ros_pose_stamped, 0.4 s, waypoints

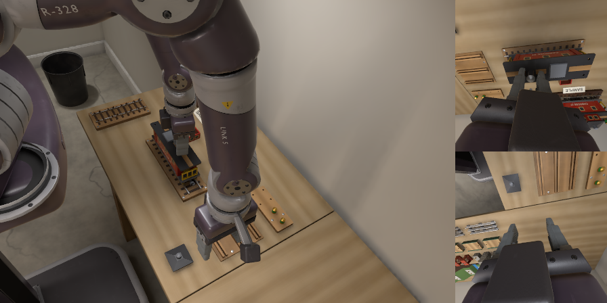R 329 -332 971, -1 0 -100, 100 -1 -1, 61. L 398 -40 920, 1 0 -100, 30 95 1, 26. Base. Camera 128 -558 1563, 42 52 -75, 84 -54 10
right_pose: {position: {x: 0.3285, y: -0.3315, z: 0.9706}, orientation: {x: -0.709, y: -0.705, z: 0.001, w: 0.003}}
right_gripper: {position: 0.0610}
left_pose: {position: {x: 0.3984, y: -0.0399, z: 0.9199}, orientation: {x: 0.151, y: 0.988, z: 0.003, w: 0.003}}
left_gripper: {position: 0.0264}
base: {forward: 0.0000, left: 0.0000, turn_left: 0.000}

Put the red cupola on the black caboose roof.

right_pose: {position: {x: 0.3285, y: -0.3316, z: 0.9705}, orientation: {x: -0.709, y: -0.705, z: 0.001, w: 0.002}}
left_pose: {position: {x: 0.4030, y: -0.0356, z: 0.9494}, orientation: {x: 0.037, y: 0.999, z: 0.001, w: -0.001}}
base: {forward: -0.0001, left: 0.0000, turn_left: 0.000}
